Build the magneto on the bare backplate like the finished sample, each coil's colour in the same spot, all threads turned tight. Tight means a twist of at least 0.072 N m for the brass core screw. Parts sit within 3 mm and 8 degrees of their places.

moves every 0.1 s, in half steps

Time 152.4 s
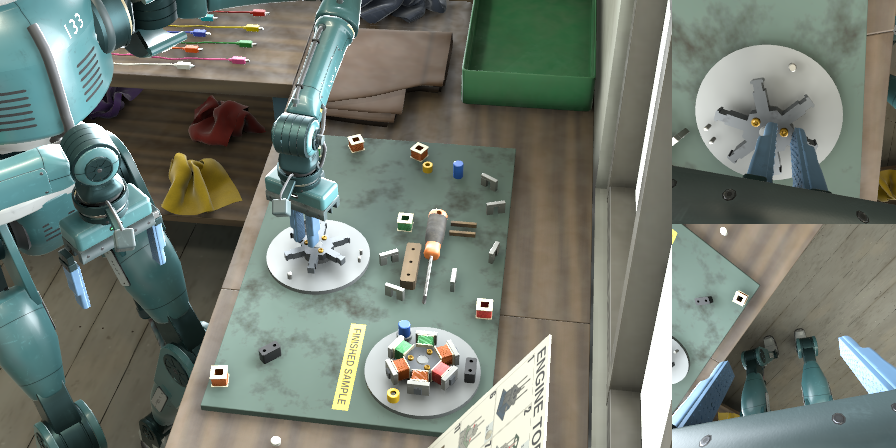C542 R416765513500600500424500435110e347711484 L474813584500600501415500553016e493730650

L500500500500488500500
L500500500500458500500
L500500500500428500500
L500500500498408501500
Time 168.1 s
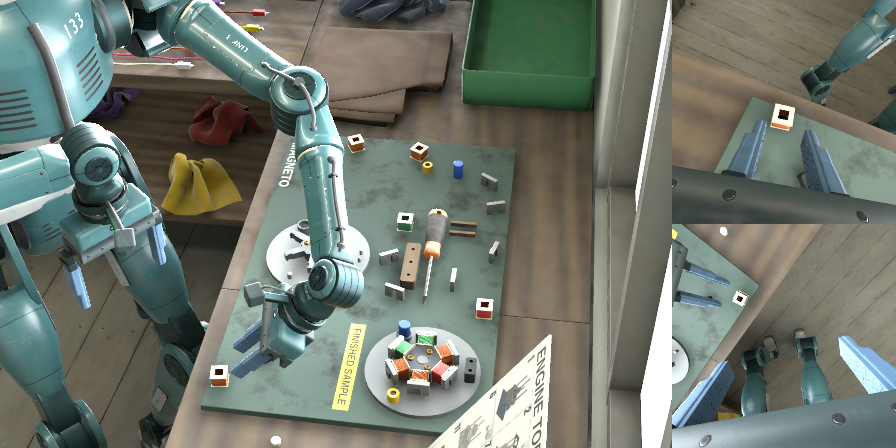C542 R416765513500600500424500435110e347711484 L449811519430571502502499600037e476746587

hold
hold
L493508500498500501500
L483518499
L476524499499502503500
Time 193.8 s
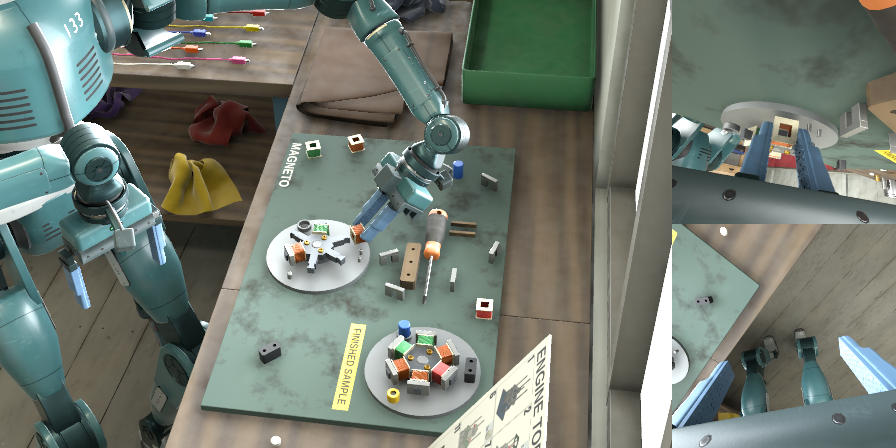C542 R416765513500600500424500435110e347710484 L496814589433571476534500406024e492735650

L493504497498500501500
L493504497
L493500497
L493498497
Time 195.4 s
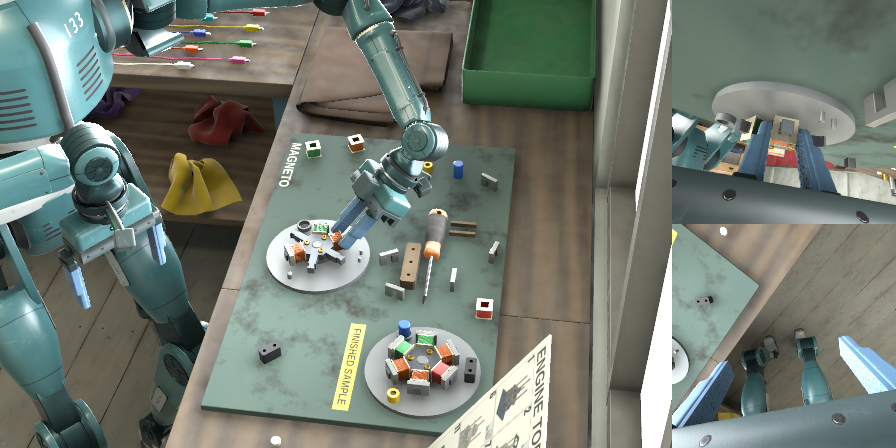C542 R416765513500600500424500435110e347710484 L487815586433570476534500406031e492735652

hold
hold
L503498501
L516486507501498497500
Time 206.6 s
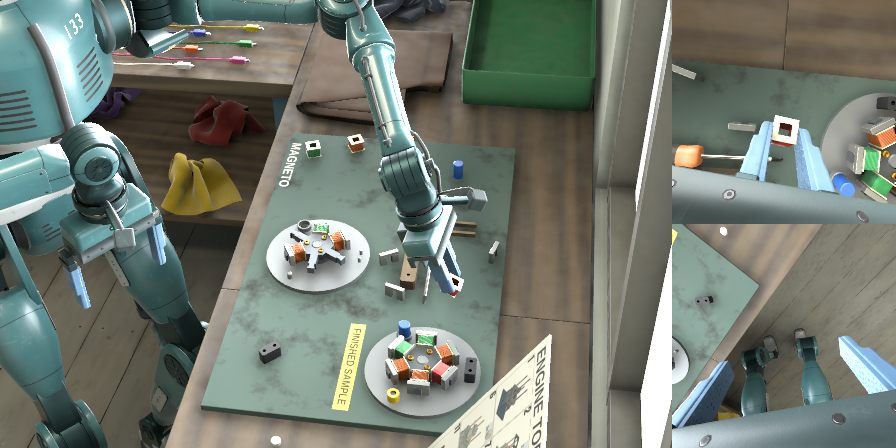C542 R416765514500600500424500435110e347711484 L529808553525597492467501406024e494727623

L417490530527524568500e498500485
L415494534530524568500e495510468
L414496536534524566500e491518454
L412504540536524562500e487528445
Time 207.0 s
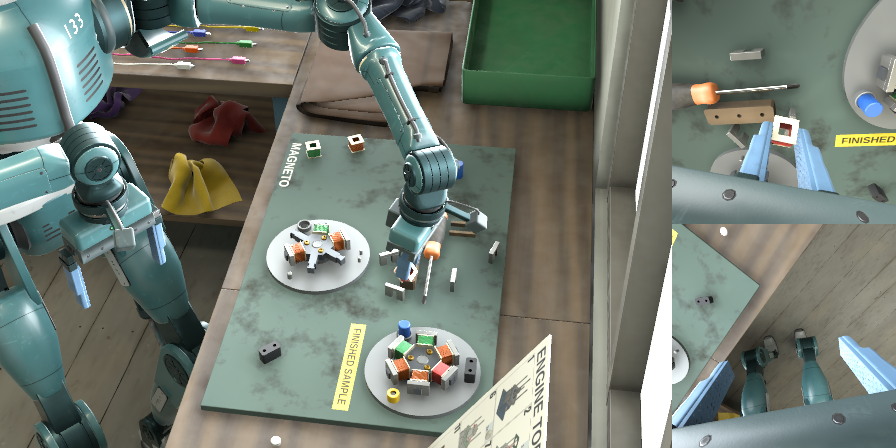C542 R416765513500600500424500435110e347711484 L511807559478597513450501413024e493729618

L416510542537524560500e481536439
L421518544538522554500
L429524541535520546500
L445530534527514533500
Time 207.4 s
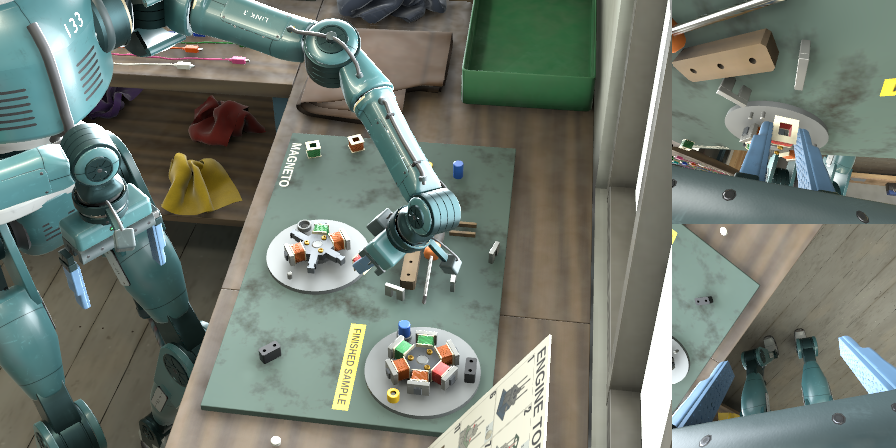C542 R416765513500600500424500435110e347710484 L496811568450576541437500422024e489738606

L465530524517508520500
L485520514508504509500
L496508505
hold
L500500500
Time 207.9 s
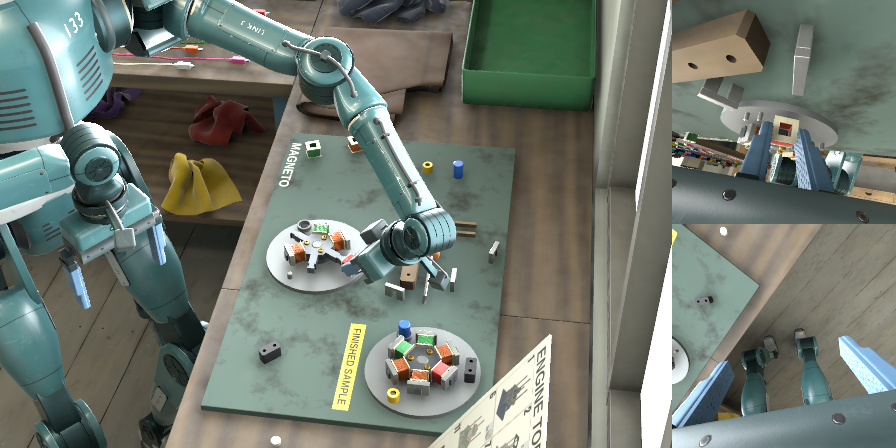C542 R416765513500600500424500435110e347710484 L493814570447571546435500424024e486743602

hold
hold
L497502502499500503500
L496504505
L494504506
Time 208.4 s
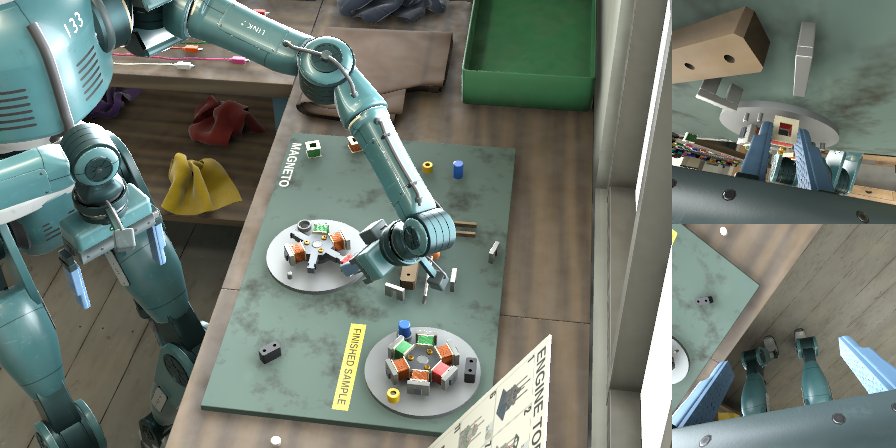C542 R416765513500600500424500435110e347710484 L492815571446570546435499424024e486743603

L495502503
L493500504
L493500507
L489500509
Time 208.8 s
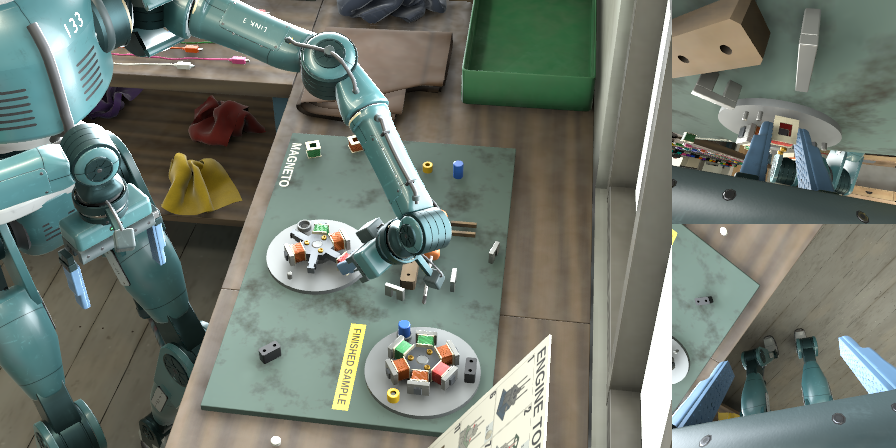C542 R416765513500600500424500435110e347710484 L491815572446570546435499424024e487743605

L486500511
L483500515
L480498517
L482498516
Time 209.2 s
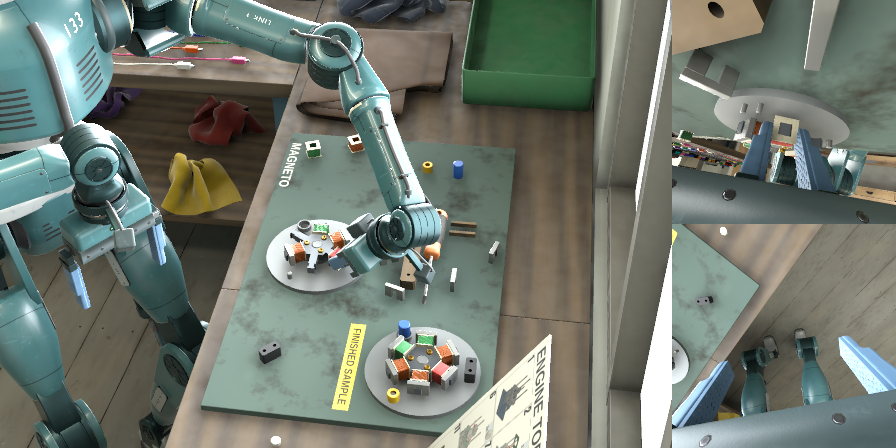C542 R416765513500600500424500435110e347710484 L487815575446571546435499424024e489741610

L485500514
L491500508
L495500503
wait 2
L498500501500500500510
L498500501500500500507
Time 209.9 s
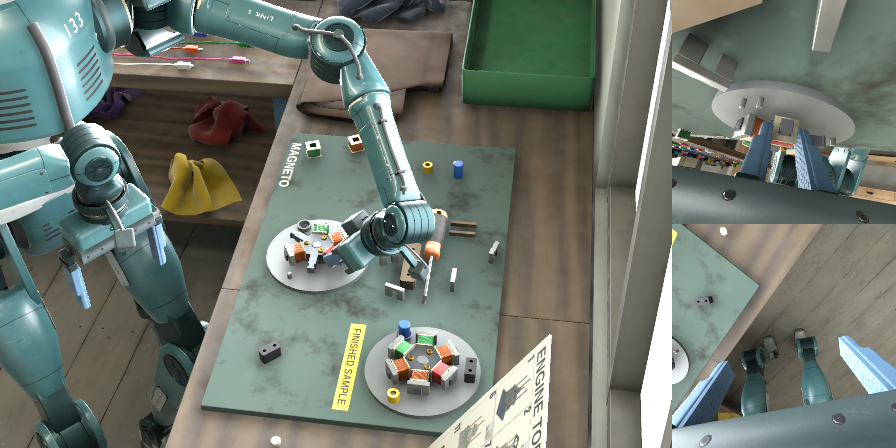C542 R416765513500600500424500435110e347710484 L485815576446571546435499424024e490741613

hold
hold
hold
hold
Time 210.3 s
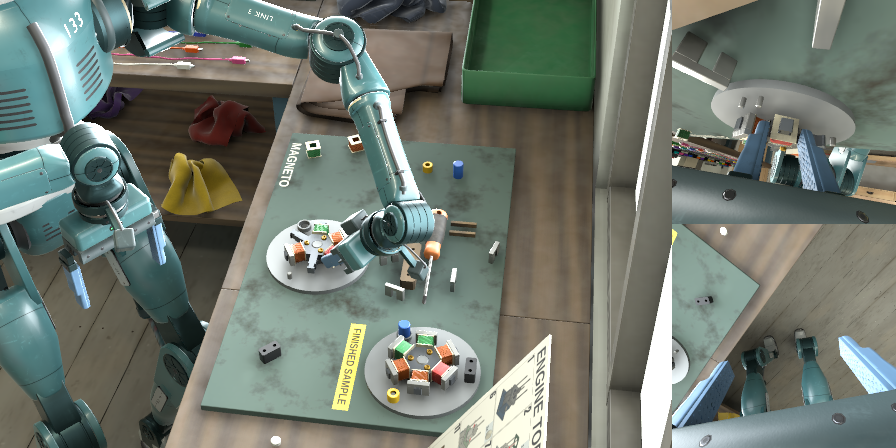C542 R416765513500600500424500435110e347710484 L485815577446571546435499424031e490741613

L507494496
L516482488497498499500
L536474478492492491500e505476497
L563476473485482479500
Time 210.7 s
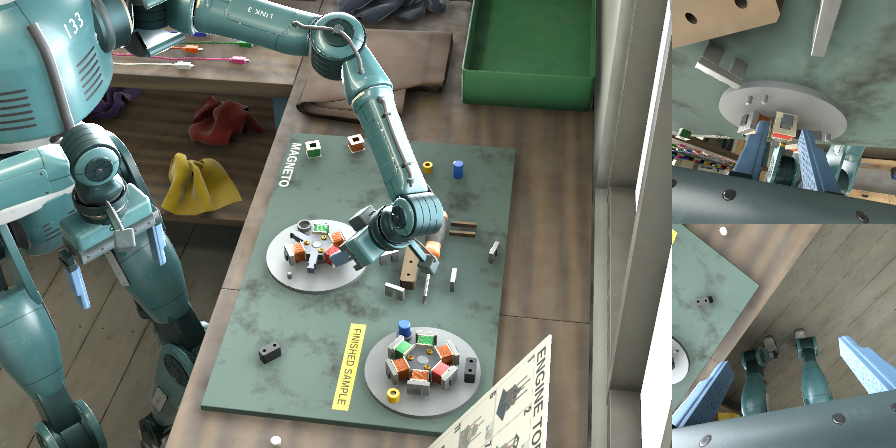C542 R416765513500600500424500435110e347710484 L490811574447575541438499422031e491739612

L585480471477474467513
L600486471473470460500
L607492472476470456500
L611496474476468454500
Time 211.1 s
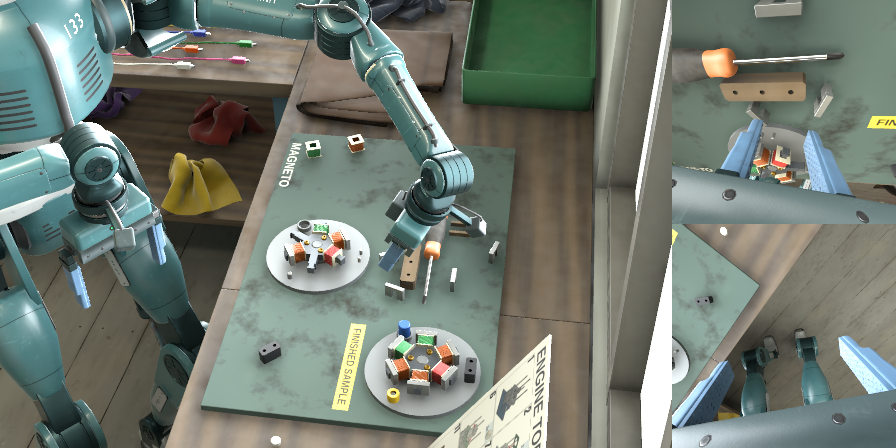C542 R416765513500600500424500435110e347711484 L511809568465592517456500410044e493733618

L607502476480468452500e506480522
L599508481483470454500e504484514
L579514484487474459500
L555518490490480469500
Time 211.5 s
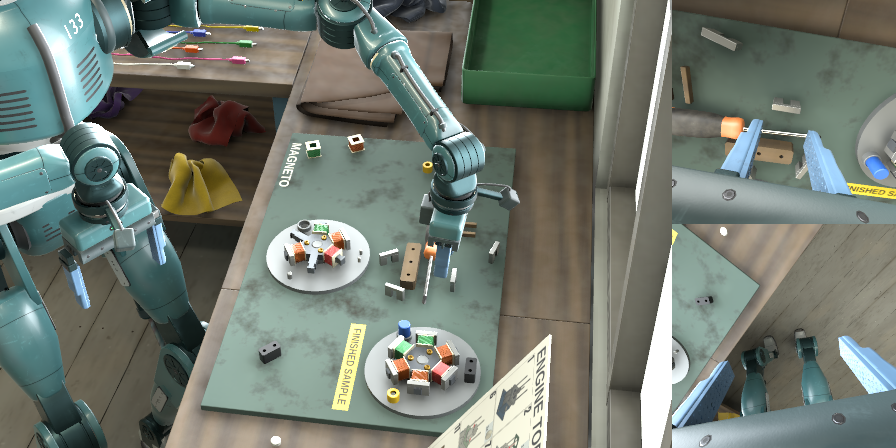C542 R416765513500600500424500435110e347711484 L530811564494600501476500403044e494730621

L530518496495488480500
L513512499498494489500
hold
hold
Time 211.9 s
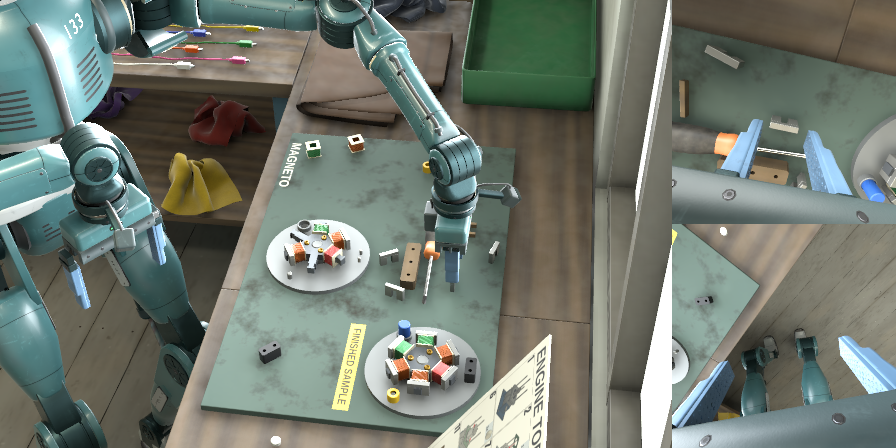C542 R416765513500600500424500435110e347711484 L533813564500600500480500402044e494731622

hold
L497516499
L497530499
L497536499
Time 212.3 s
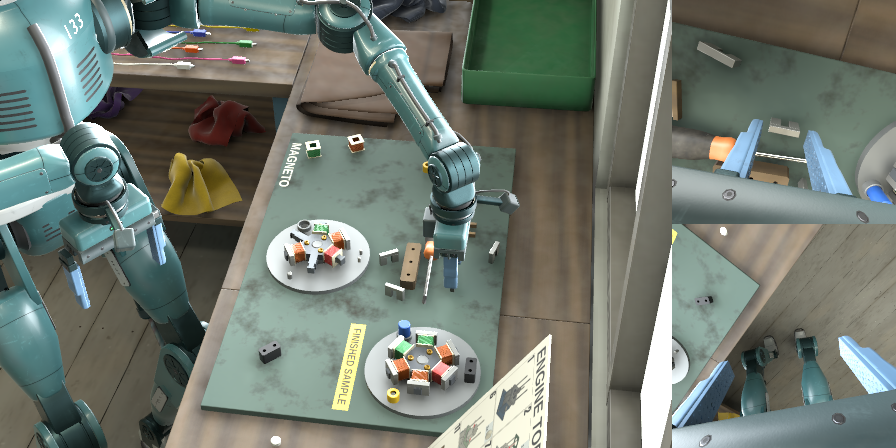C542 R416765513500600500424500435110e347711484 L532817563500600500480500402044e494732621

L500530500
L500518500
hold
hold
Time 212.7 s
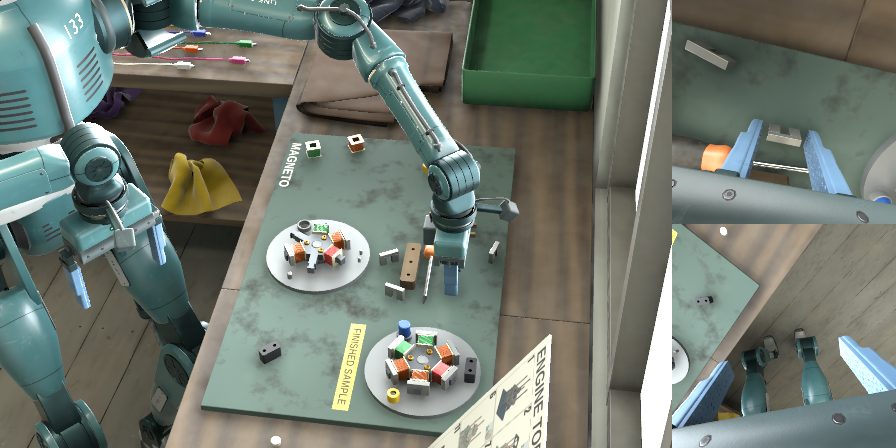C542 R416765513500600500424500435110e347711484 L532820563500600500480500402044e493735620

L500500500500500500460
L500500500500500500460
L500500500500500500462
hold
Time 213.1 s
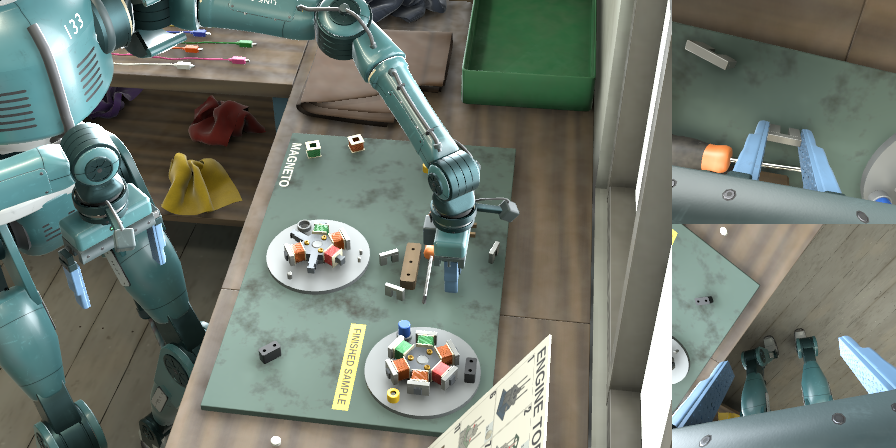C542 R416765513500600500424500435110e347711484 L532820563500600500480500402031e493735620

L498498501
L494484501500502500500
L488470503500506500500
L463460509500514500500
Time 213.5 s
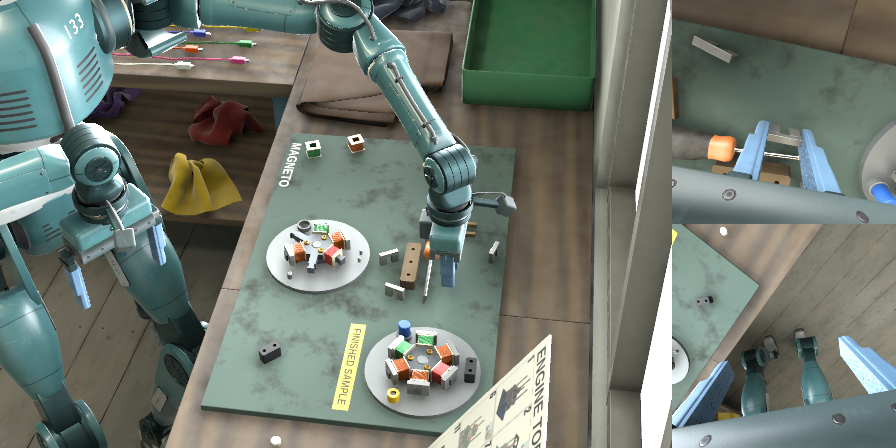C542 R416765513500600500424500435110e347711484 L530816564501600500477500403031e494733622

L435458516500522500500e508460556
L411462524501528502500e505458562
L399468527501530502500
L392476527501532502500
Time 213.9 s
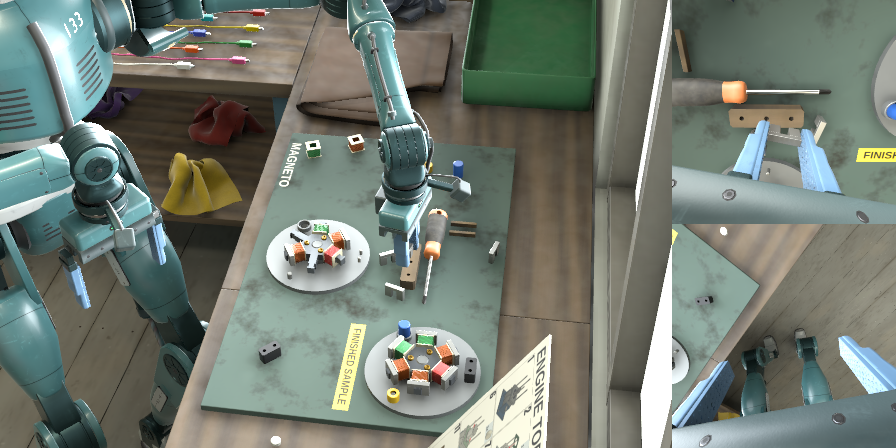C542 R416765513500600500424500435110e347710484 L512808569501600500458500409031e495725635

L392482527501532502500
L398490525501530502500
L409500523501528502500
L432512519499522503500
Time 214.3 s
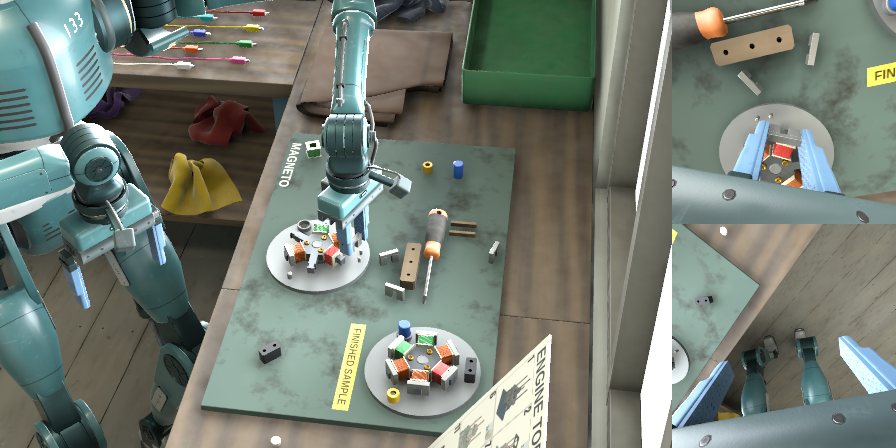C542 R416765513500600500424500435110e347710484 L491807574501600500440501420031e494724643

L453518512499516503500e500502504
L478514506500510500500e501498497
L493506500
hold
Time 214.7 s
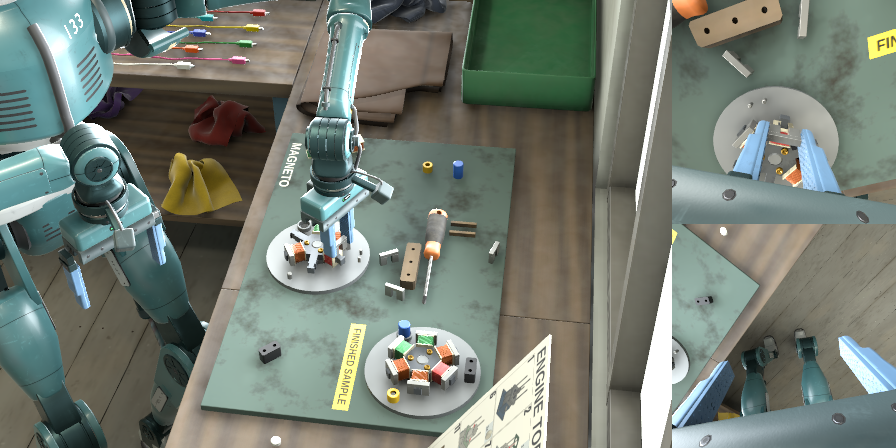C542 R416765513500600500424500435110e347711484 L487809575501600500435500424031e494724643

hold
hold
L500504500
L500506500
L500506500
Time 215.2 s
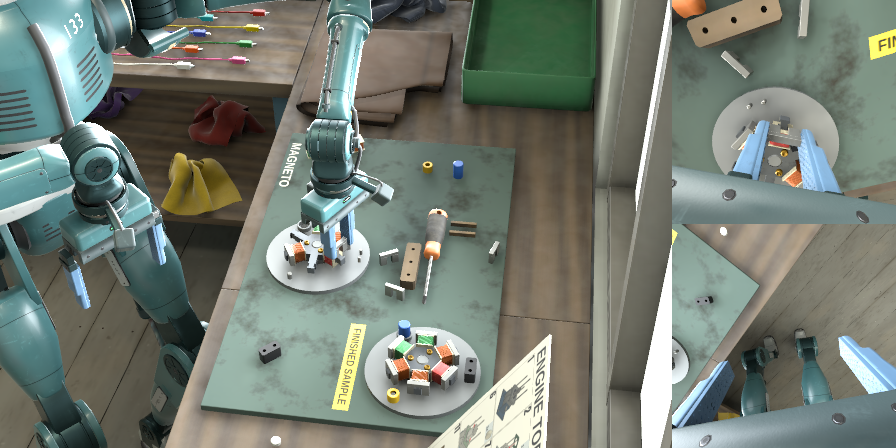C542 R416765513500600500424500435110e347711484 L487810575500600500435500424031e494724643

L500506500
L500508500
L498508501
L498508501
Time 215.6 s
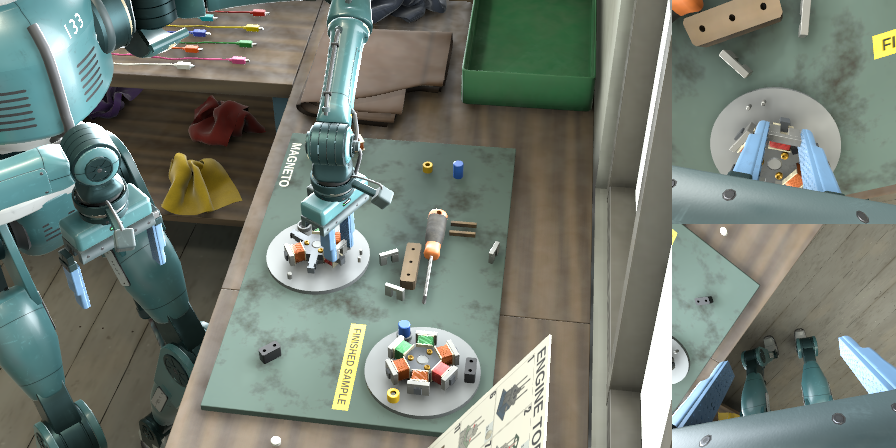C542 R416765513500600500424500435110e347711484 L487812575500600500435500424031e495725642

L500506500
L502506499
L502508499
L502512499
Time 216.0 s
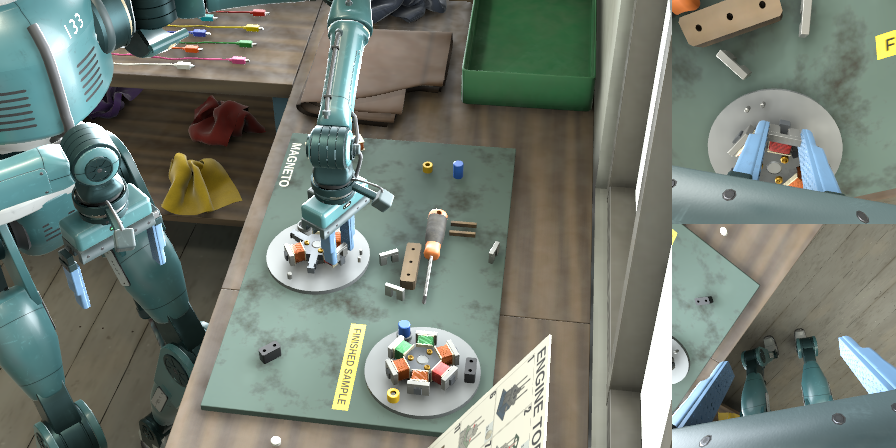C542 R416765513500600500424500435110e347711484 L487813575500600500435500424031e495726642

L500516500
L500516500
L500516500
L500510500
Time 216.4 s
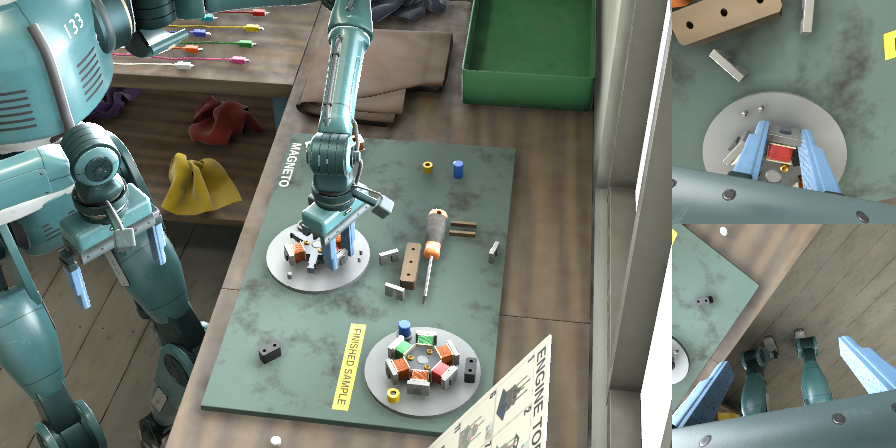C542 R416765513500600500424500435110e347711484 L487817575501600500435500424031e495727641

hold
hold
L500504500500500500510
L500504500500500500507
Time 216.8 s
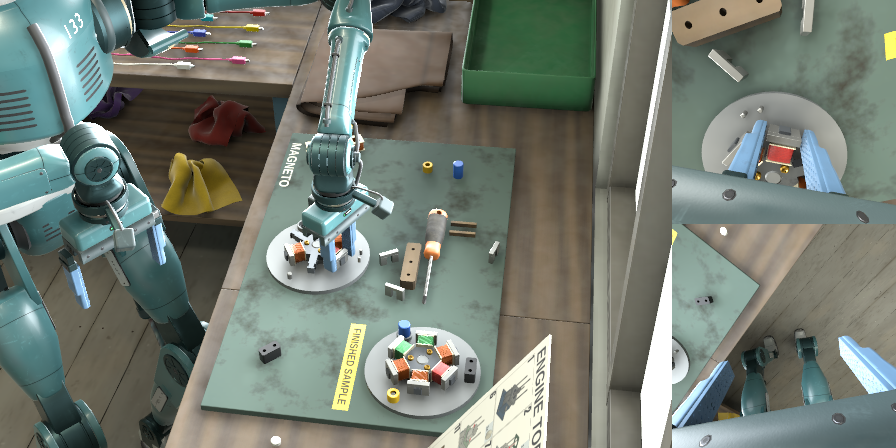C542 R416765513500600500424500435110e347711484 L487817575501600500435500424040e495727641

hold
hold
L498488501
L499468498
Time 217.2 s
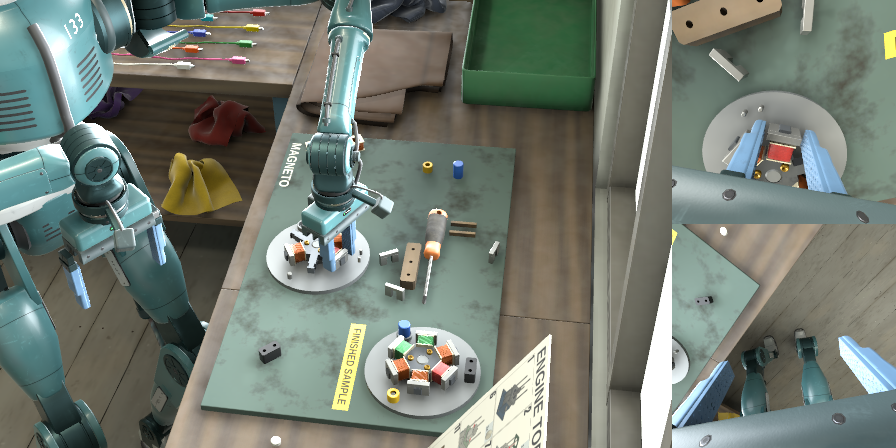C542 R416765513500600500424500435110e347711484 L487816575501600500435500424038e495727641

L489454479500504500500
L469454446500510500500
L449466417501516502506e505486417
L440478398501518502500e498490391
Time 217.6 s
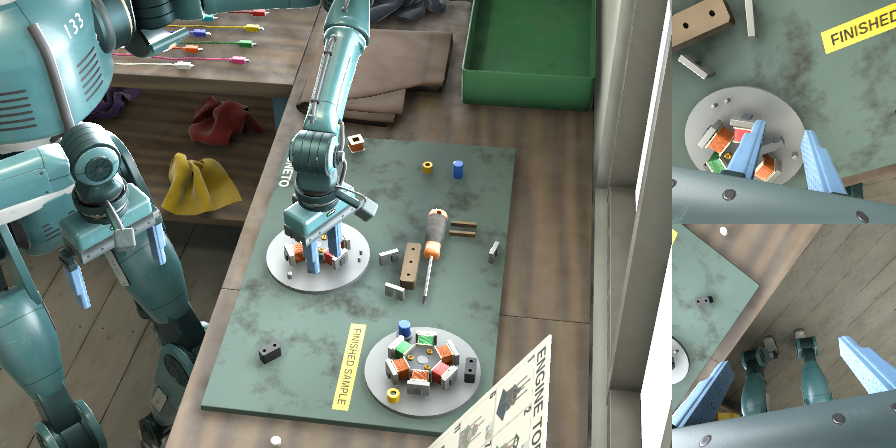C542 R416765513500600500424500435110e347711484 L480807563500600500429500429038e495724633

L436490392500518500500e490496381
L435500390500518500500e478506380
L435508394500518500500e470514387
L439516401498516501500e464522395
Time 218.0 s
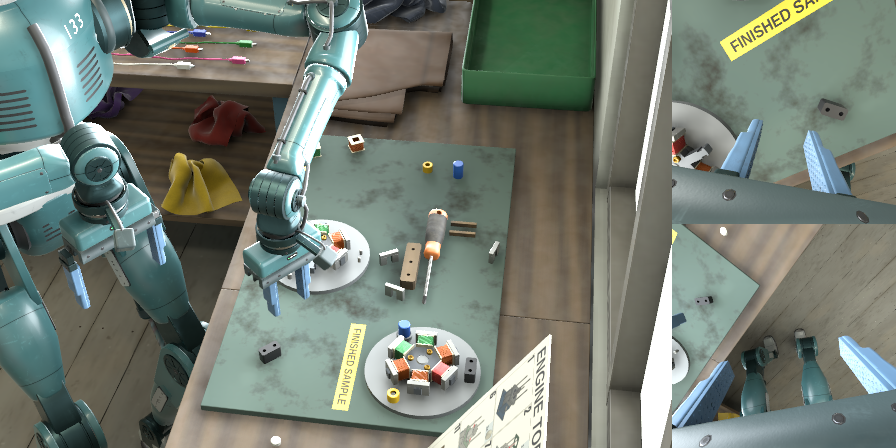C542 R416765513500600500424500435110e347711484 L467807540500600501421501439044e491725608

L450522418498514501500e465520416
L467528443498512501500
L483524468
L494514487
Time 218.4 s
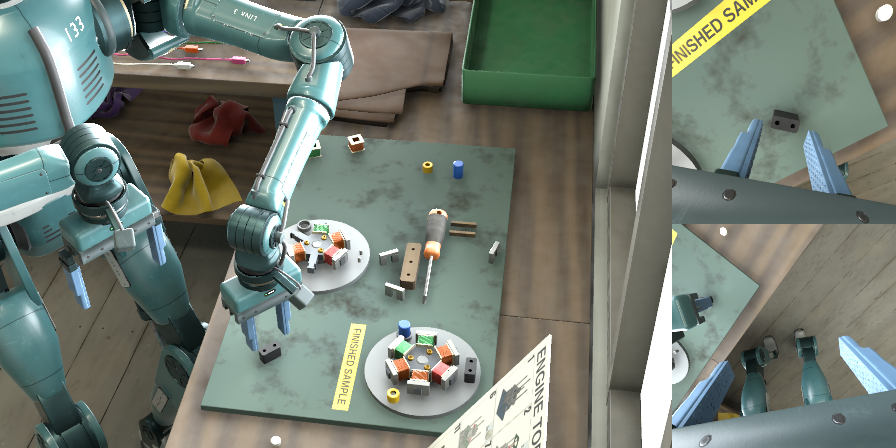C542 R416765513500600500424500435110e347711484 L460812530500600501417500445044e485729595

L499506498499502498500
hold
hold
hold
L500514500
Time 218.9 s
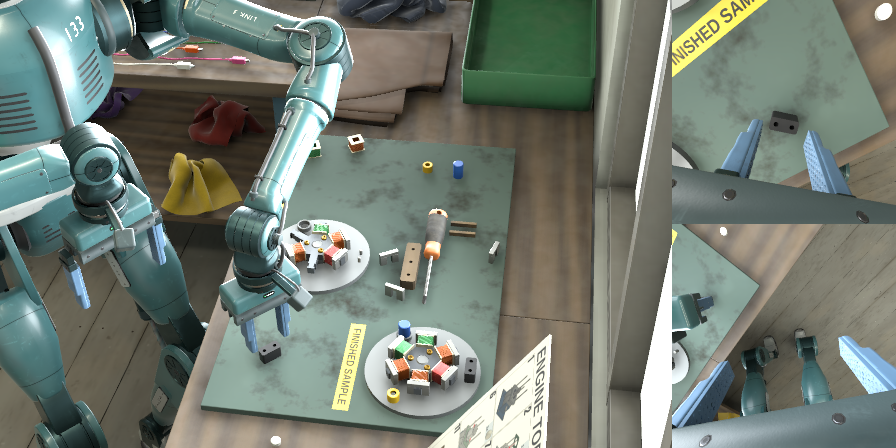C542 R416765513500600500424500435110e347711484 L460813530500600500416500445044e485730594

L500530500501498502500
L500536500
L500530500500500500460
L500518500500500500460
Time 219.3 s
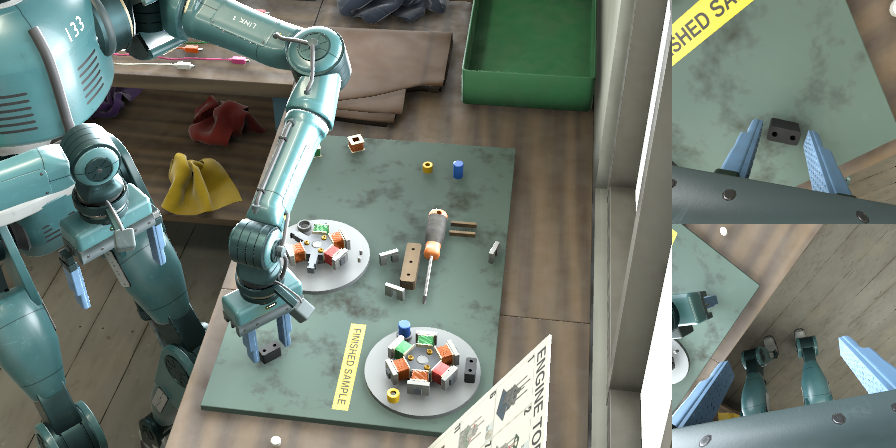C542 R416765513500600500424500435110e347711484 L460819530500600501417500445044e484733593

L498508501500500500460
L500500500500500500464
hold
hold
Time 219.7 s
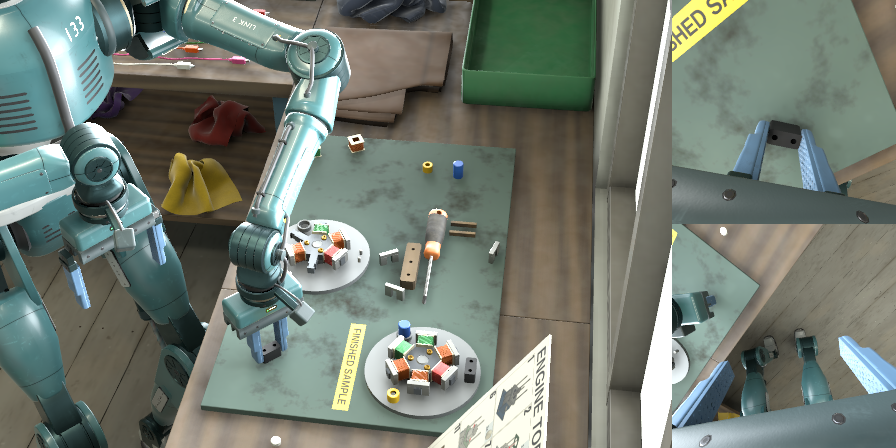C542 R416765513500600500424500435110e347711484 L460820530500600501417500445031e484734593

L500496500
L503482505500496500500
L511466514500490500500
L530456540500478500500
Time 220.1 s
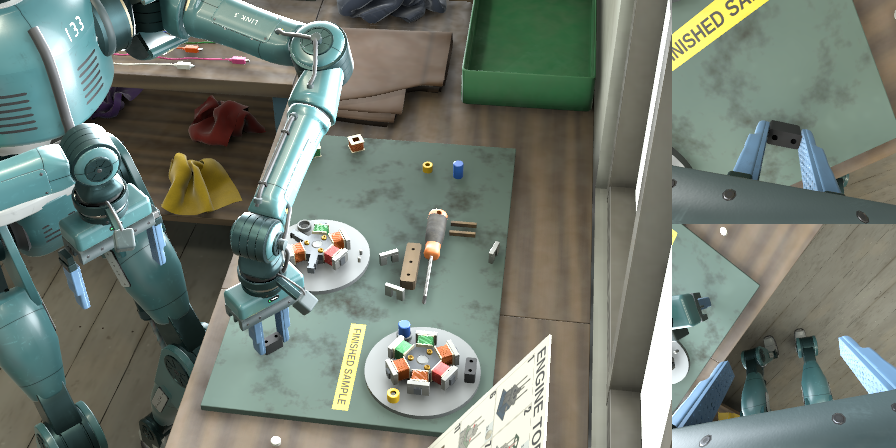C542 R416765513500600500424500435110e347711484 L462815532500600501419500441031e485732595

L547456565500468500500e537460571
L560460585500462500500
L566466596500460500500
L571472600500458500500
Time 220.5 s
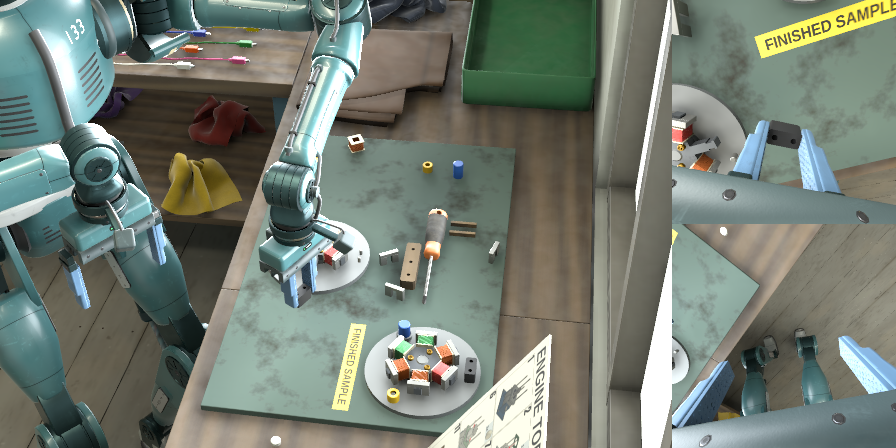C542 R416765513500600500424500435110e347712484 L474807550500600500439500421031e493725614

L572480601500458500500
L571488600502458499500e508488608
L571496600503458501500e500494603
L565510591500460500500e493500596
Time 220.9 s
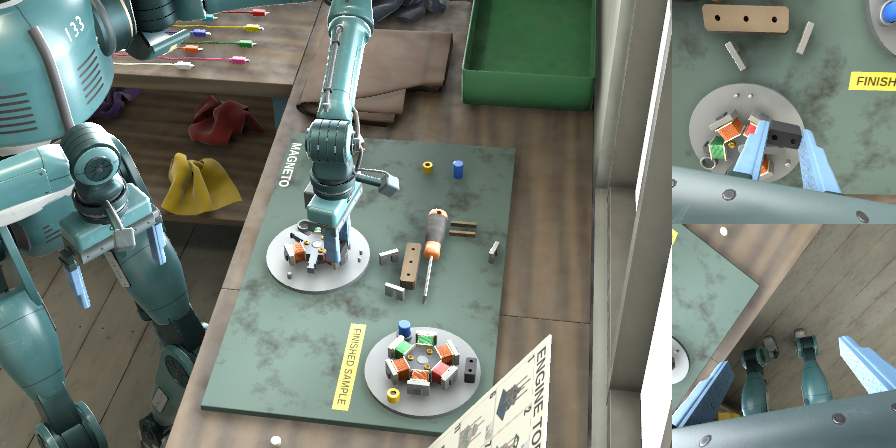C542 R416765513500600500424500435110e347711484 L489805571500600500466500406031e495723638

L557528582500462500500
L536542551502474499500
L515544521502486499500
L503530505
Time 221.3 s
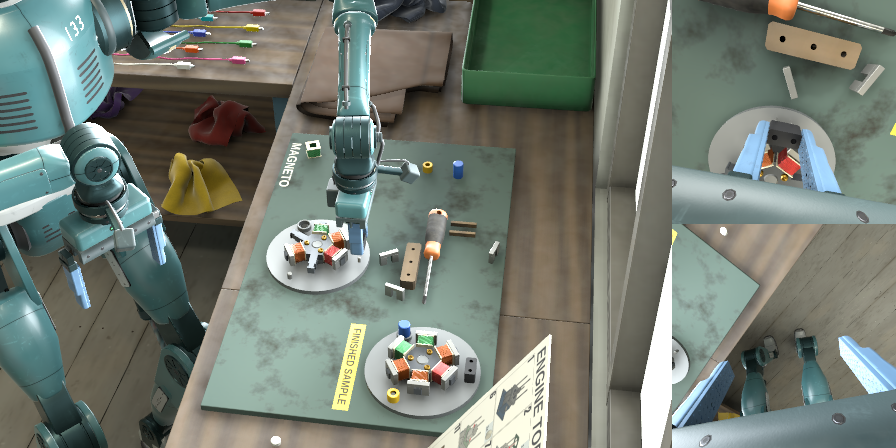C542 R416765513500600500424500435110e347711484 L495813580500600500482500402031e494726647

L501512502
hold
hold
L499500498
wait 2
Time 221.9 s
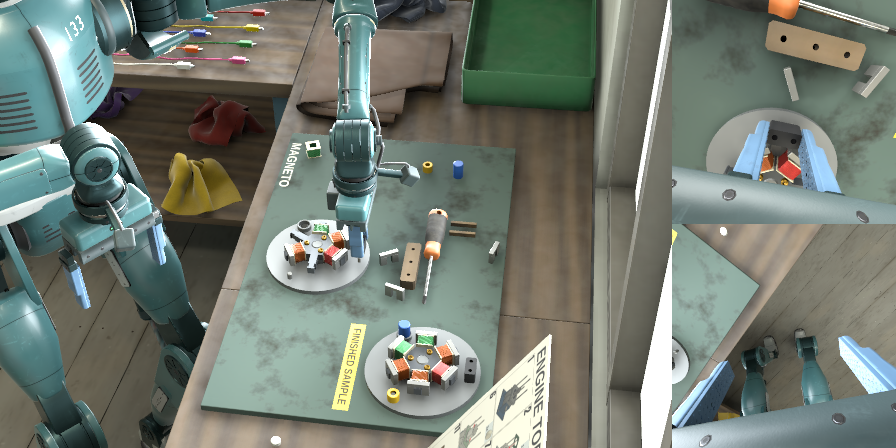C542 R416765513500600500424500435110e347711484 L495814580500600500482500402031e494726647

L500504500
L498506501
L498508501
L499506498
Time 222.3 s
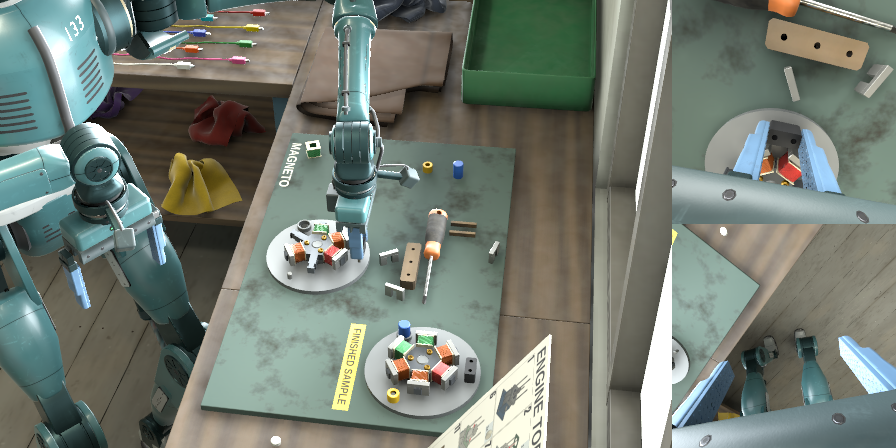C542 R416765513500600500424500435110e347711484 L495815580500600500482500402031e494727647

L500508500
L500508500
L500512500
L500514500
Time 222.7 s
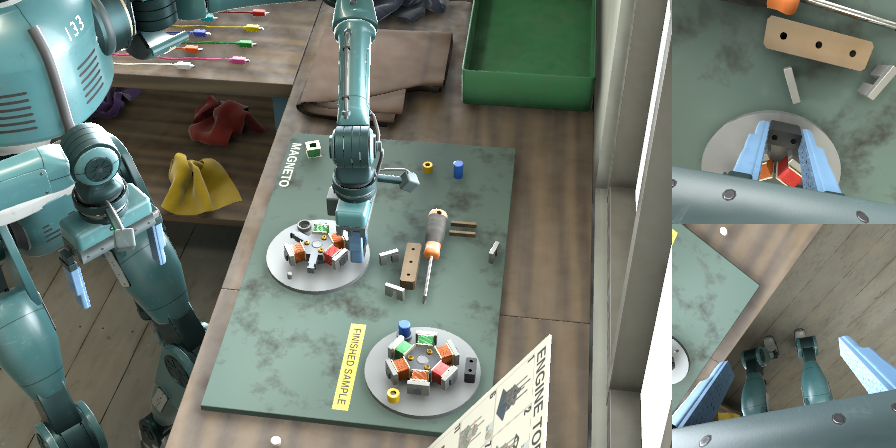C542 R416765513500600500424500435110e347711484 L495817580500600500481500402031e494728646

L500510500
L500504500
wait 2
L500502500501498502510
L500502500501498502507
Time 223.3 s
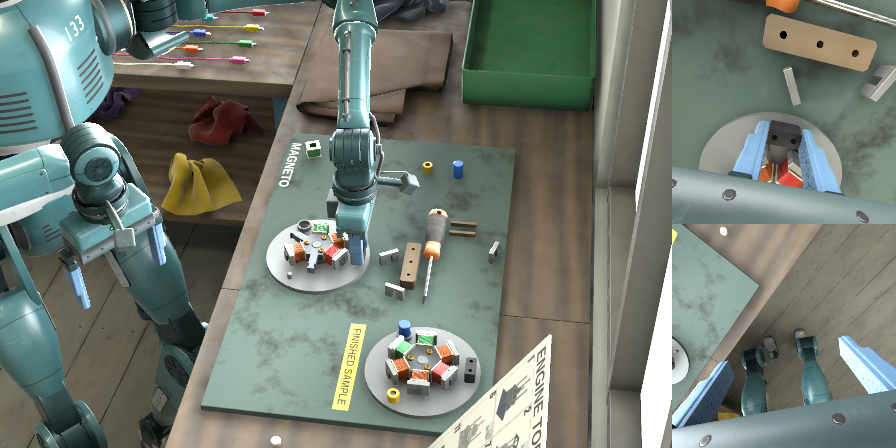C542 R416765513500600500424500435110e347711484 L495818580500600500482500402032e494728645

L500502500500500500500
hold
L503488501
L507468500500502500500
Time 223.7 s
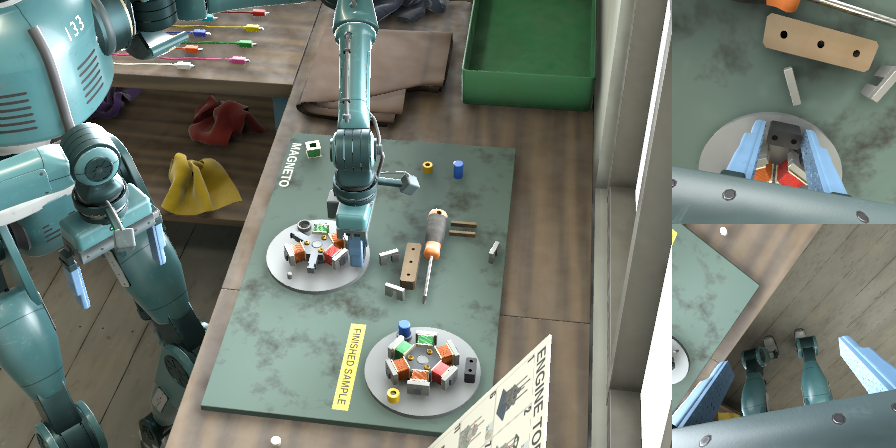C542 R416765513500600500424500435110e347711484 L495818580500600500482500402038e494728646

L532454499500506500506
L567450499500512500500
L599458498500514500500e503484493
L618472498500516500500e502490477
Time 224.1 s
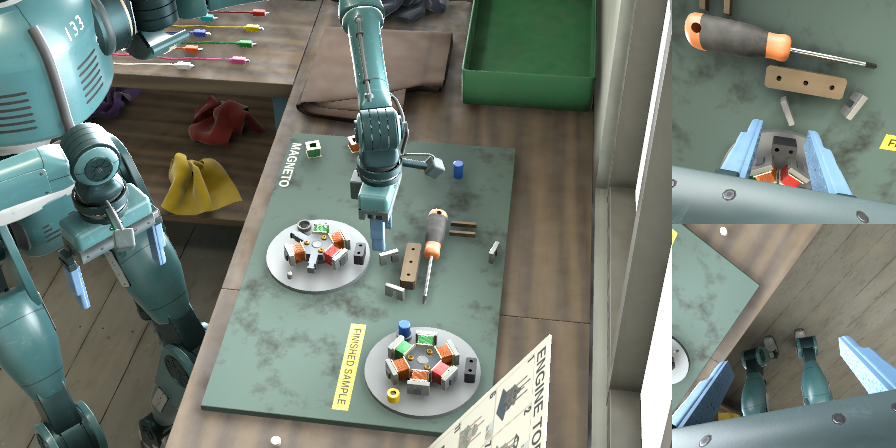C542 R416765513500600500424500435110e347711484 L508808579500600500475500403044e494725647

L627486497502518499500e506498464
L630496498502520499500e508508448
L623506497501518497500
L614516498501516497500
